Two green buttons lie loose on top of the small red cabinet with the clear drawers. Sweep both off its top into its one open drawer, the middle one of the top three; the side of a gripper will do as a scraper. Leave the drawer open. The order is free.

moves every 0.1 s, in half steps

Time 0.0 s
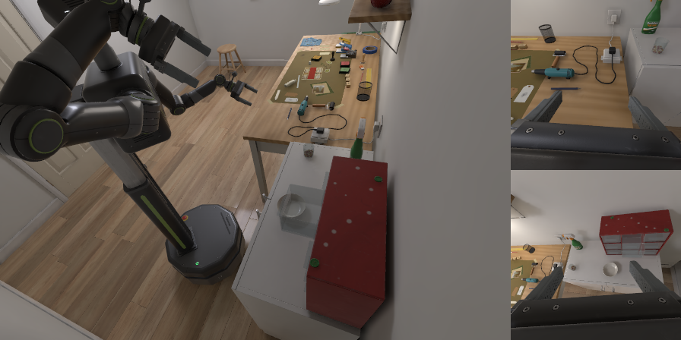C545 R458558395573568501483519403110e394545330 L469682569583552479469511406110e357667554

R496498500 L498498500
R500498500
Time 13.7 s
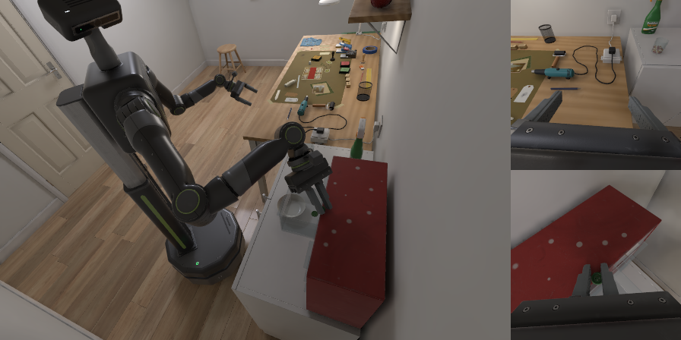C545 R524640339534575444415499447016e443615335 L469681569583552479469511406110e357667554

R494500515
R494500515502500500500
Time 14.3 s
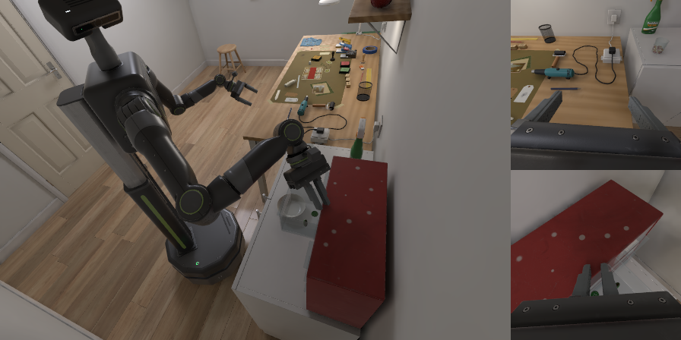C545 R523640343534576445415500447016e444617337 L469681569583552479469511406110e356667554

hold
hold
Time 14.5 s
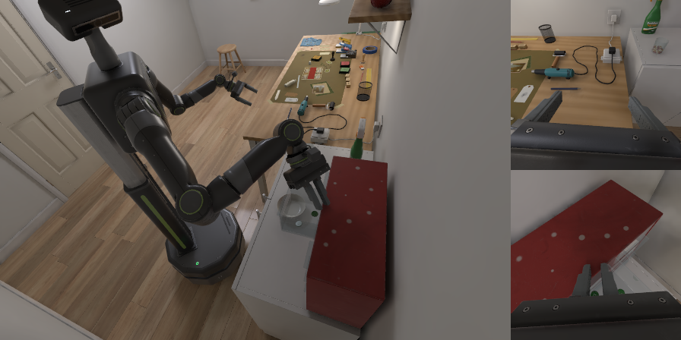C545 R523640343534576445415500447016e443617337 L469681569583552479469511406110e356667554

hold
hold
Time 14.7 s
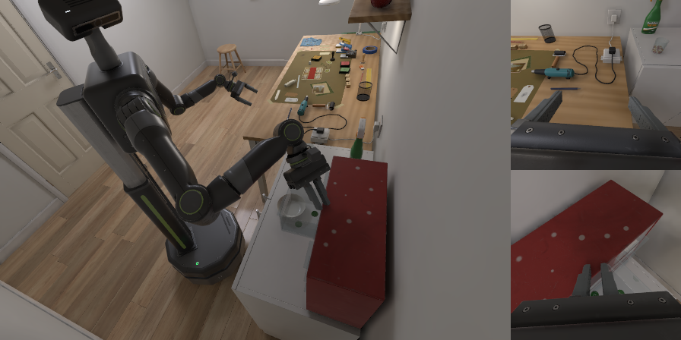C545 R523640343534576445415500447016e443617337 L469681569583552479469511406110e356667554

hold
hold
R496490502498498498524
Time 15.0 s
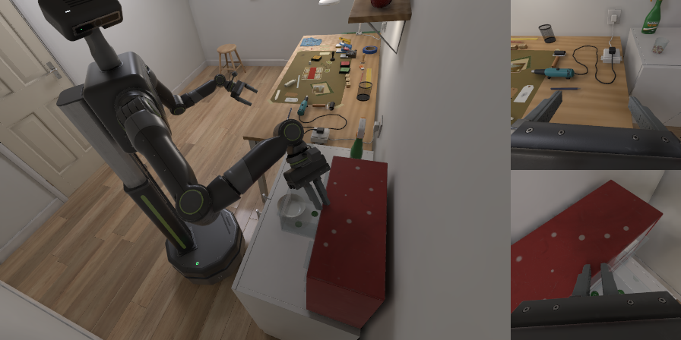C545 R523640343534576445415500447016e443617337 L469681569583552479469511406110e356667554

R493478505498496498540
R491462511496492498540
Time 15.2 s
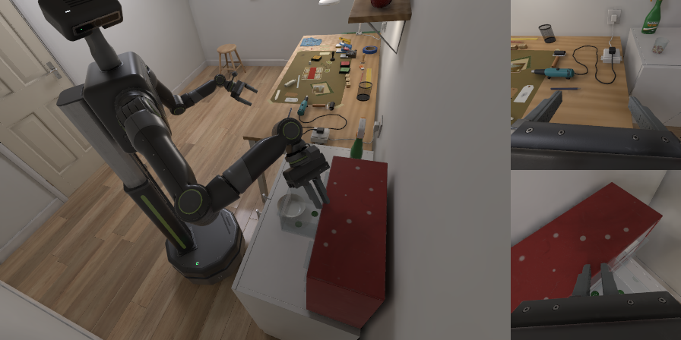C545 R523639343535575444416500446016e443616336 L469681569583552479469511406110e356667554

R488446517494490495540
R483432524492488495540
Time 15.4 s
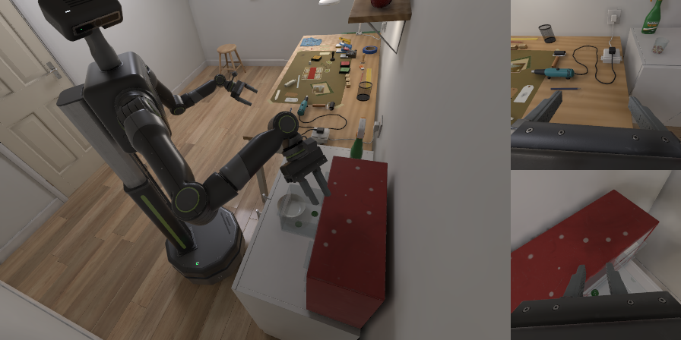C545 R522633345539573444418500443040e443612334 L469681569583552479469511406110e356667554

R481424530493486493540
R483430530493488493540
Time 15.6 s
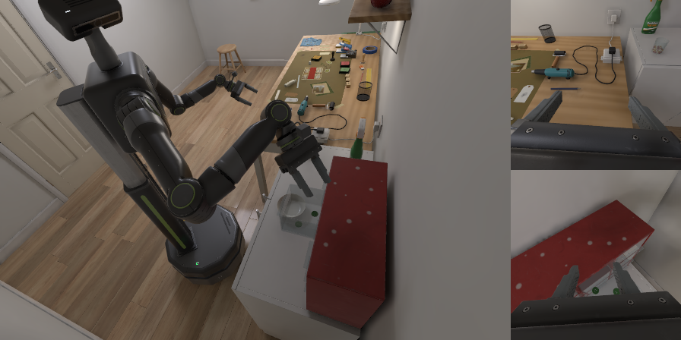C545 R521625348544571445421500438056e443607333 L469681569583552479469511406110e356667554

R483442526494490495540
R488460519496492498540
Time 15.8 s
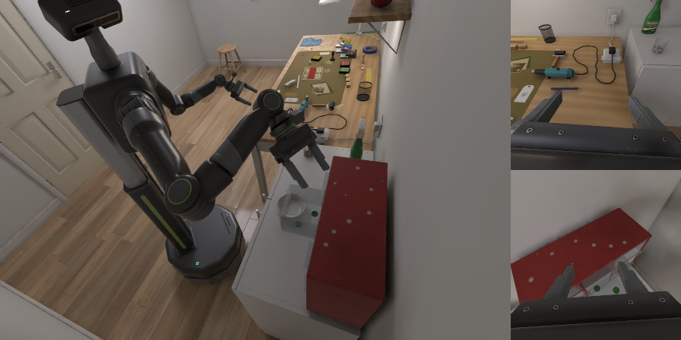C545 R519618351547569445424500435079e444603333 L469682569583552479469511406110e356667554

R491476509498496498531
R494488503
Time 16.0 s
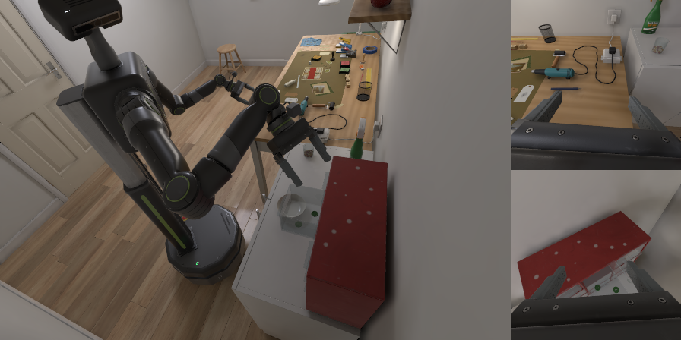C545 R518616353549568445425500434108e444602332 L469682569583552479469511406110e356667554

hold
hold
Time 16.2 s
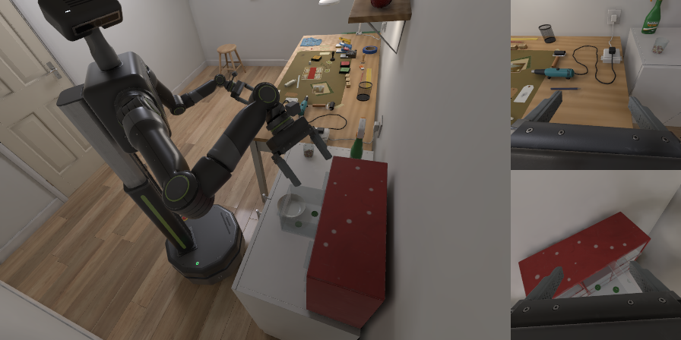C545 R518615353549568445425500434110e444601332 L469681569583552479469511406110e357667554

R496498500
hold
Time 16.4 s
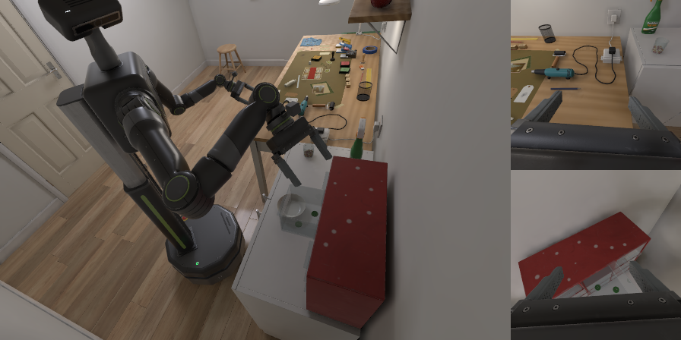C545 R518615353549568445425500434110e444601332 L469681569583552479469511406110e357667554

hold
hold
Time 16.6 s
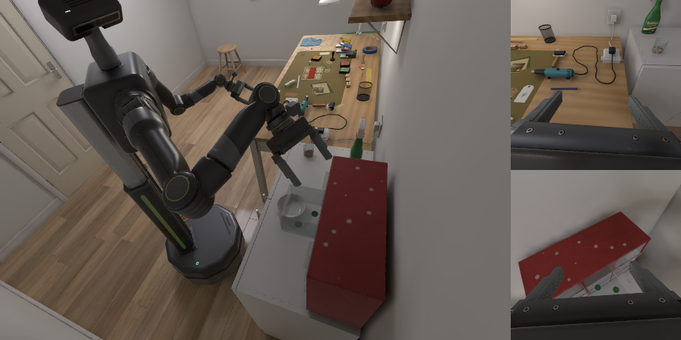C545 R518615353549568445425500434110e444601332 L469681569583552479469511406110e356667554

hold
hold
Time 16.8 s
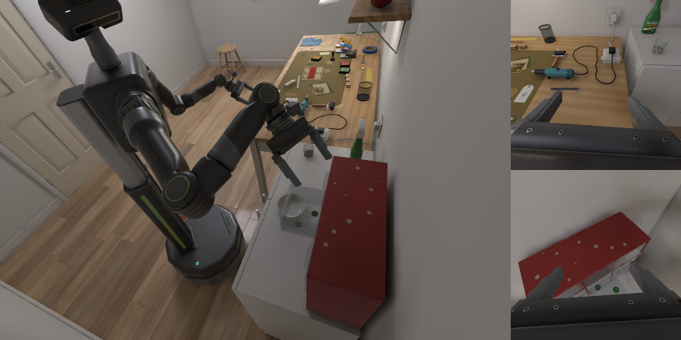C545 R518615353549568445425500434110e444601332 L469681569583552479469511406110e356667554

done
